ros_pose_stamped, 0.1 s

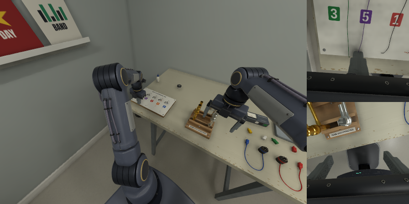R 443 43 1055, 0 0 -100, 0 -100 0, 110. L 384 536 891, 0 0 -100, 17 -99 0, 0. Camera 33 58 1455, 53 49 -69, 68 -73 0
right_pose: {position: {x: 0.4434, y: 0.0426, z: 1.0546}, orientation: {x: 1.000, y: 0.000, z: -0.001, w: 0.001}}
right_gripper: {position: 0.1100}
left_pose: {position: {x: 0.3835, y: 0.5358, z: 0.8907}, orientation: {x: 0.997, y: 0.083, z: 0.001, w: 0.000}}
left_gripper: {position: 0.0000}

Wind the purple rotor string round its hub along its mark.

right_pose: {position: {x: 0.4434, y: 0.0425, z: 1.0545}, orientation: {x: 1.000, y: 0.000, z: 0.000, w: 0.000}}
left_pose: {position: {x: 0.3837, y: 0.5355, z: 0.8906}, orientation: {x: 0.997, y: 0.083, z: 0.001, w: 0.000}}
left_gripper: {position: 0.0150}
